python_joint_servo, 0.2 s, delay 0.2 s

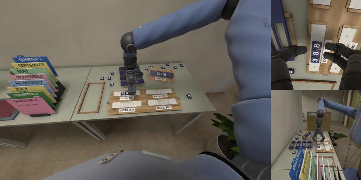R joints 110 17 -111 119 -68 10 4, 599 35 63, -1 0 -100, -99 -12 1, 46, tips 0 -35 159, 15 34 160, -15 33 161. Torso joints 574. Base. Head 1 50. Camera 134 -2 606, 64 1 -76, 1 -100 0
arm.servo_j([1.918, 0.300, -1.936, 2.080, -1.183, 0.170, 0.062])
arm.gripper.move(0.046)
arm.move_thumb(0.000, -0.035, 0.159)
arm.move_index(0.015, 0.034, 0.160)
arm.move_middle(-0.015, 0.033, 0.161)
torso.move(0.574)
base.move(0.000, 0.000, 0.000)
head.move(0.011, 0.866)

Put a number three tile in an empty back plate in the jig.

arm.servo_j([1.993, 0.398, -1.955, 2.009, -1.209, 0.263, -0.179])
arm.gripper.move(0.048)
arm.move_thumb(0.000, -0.036, 0.158)
arm.move_index(0.015, 0.035, 0.161)
arm.move_middle(-0.015, 0.034, 0.161)
